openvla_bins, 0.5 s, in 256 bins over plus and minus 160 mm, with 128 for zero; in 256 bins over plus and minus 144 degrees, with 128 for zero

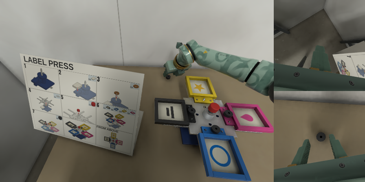R 178 -94 668, -11 25 96, 97 -20 16, 46. L -503 73 340, -28 35 89, 75 -51 43, 0. Base. Head 4 49. Camera 492, 0 -65 -76

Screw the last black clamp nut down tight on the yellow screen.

127 133 149 128 128 128 107 128 128 128 128 128 128 1 128 128 128 128 128
